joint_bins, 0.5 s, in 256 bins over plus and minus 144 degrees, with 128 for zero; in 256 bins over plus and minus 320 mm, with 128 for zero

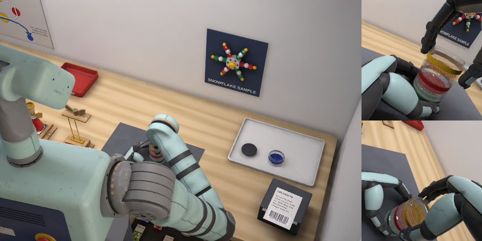R joints 18 31 -27 126 54 -100 52, 405 -140 78, 0 -1 -100, 91 42 0, 57, tips 13 4 105, 18 74 106, 3 74 106. L joints 14 4 -50 86 -27 -22 126, 405 -140 20, 18 -92 -34, -98 -19 -1, 43, tips 13 -13 104, 17 -67 105, 5 -68 106. Torso joints 281. Base. Camera -420 -426 1154, 65 16 -74, 23 -97 -1

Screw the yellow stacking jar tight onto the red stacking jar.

141 136 124 111 173 130 68 176 128 128 128 128 127 128 128 128 128 128 128 128 128 128 128 128 87 128 128 128 128 128 128 128 128 128 128 128 128 128
